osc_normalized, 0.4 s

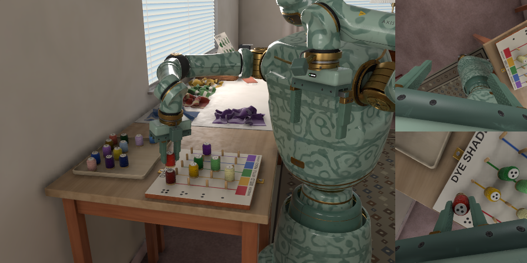R 564 -120 96, 0 -16 -99, -100 2 -1, 30. L 406 271 276, 0 0 -100, 0 -100 0, 110. Base. Camera 968 746 524, -47 -81 -35, -86 51 -3

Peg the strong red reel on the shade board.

[-0.170, 0.252, -0.081, 0.000, 0.000, 0.000, 0.56, 0.000, 0.000, 0.000, 0.000, 0.000, 0.000, -1.00, 0.000, 0.000, 0.000]
